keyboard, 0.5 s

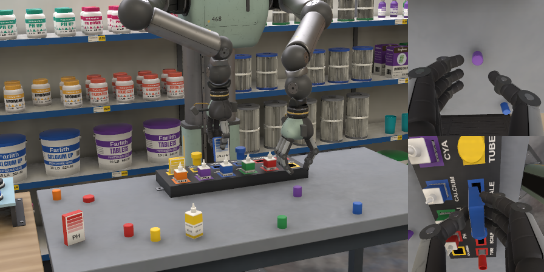R 41 495 1797, 1 100 -1, -32 1 95, 11, tips 0 -15 143, 23 14 146, 0 14 146, -23 14 146. L 256 515 1606, 0 100 0, 98 0 22, 37, tips 0 28 145, 23 -27 147, 0 -27 147, -23 -27 147. Base. Camera 608, -1 25 97, 100 3 0

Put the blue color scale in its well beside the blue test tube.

R> f2 w1 x11 L> d2 f17 s1 x1
